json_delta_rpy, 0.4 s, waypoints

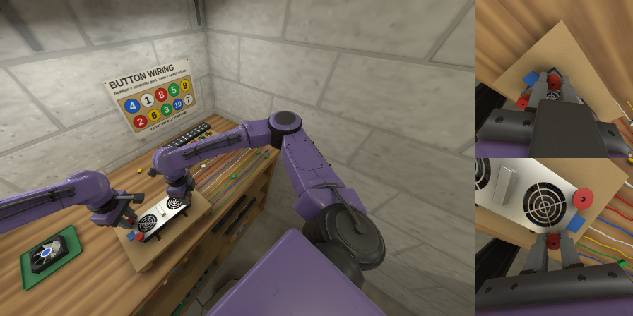R 463 -93 96, 0 0 -100, 74 -67 0, 24. L 508 95 96, 0 0 -100, 75 -67 0, 24. Base. Camera 112 -51 629, 53 -44 -72, -63 -77 0

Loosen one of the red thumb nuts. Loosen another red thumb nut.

{"right": {"position": {"x": -0.4, "y": 0.3, "z": 0.8}, "rotation": {"roll": 0.1, "pitch": 0.0, "yaw": 3.3}, "grip": 0.00}, "left": {"position": {"x": 0.0, "y": 0.3, "z": -0.3}, "rotation": {"roll": 0.0, "pitch": -0.1, "yaw": 2.7}, "grip": 0.00}}
